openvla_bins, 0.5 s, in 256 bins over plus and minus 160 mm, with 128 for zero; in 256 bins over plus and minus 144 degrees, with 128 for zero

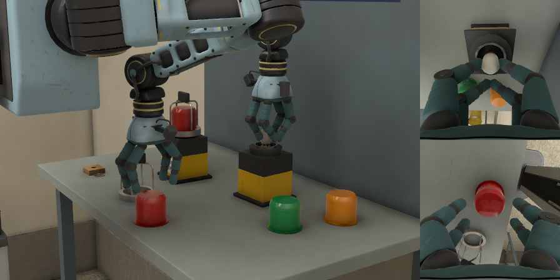R -121 80 1241, 0 97 24, -80 14 -58, 68, tips 19 -43 131, 19 42 131, -19 42 131, -19 -42 131. L 134 -11 1358, 0 97 24, 82 -13 56, 19, tips 19 18 130, 19 -17 130, -19 -5 128, -19 6 128. Base. Camera 453, 0 -97 -23

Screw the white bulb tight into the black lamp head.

128 128 128 128 128 128 158 128 128 128 128 128 128 128 128 128 128 128 128 113 126 132 128 183 141 10 128 128 128 128 128 128 128 128 128 128 128 128 128 128 128
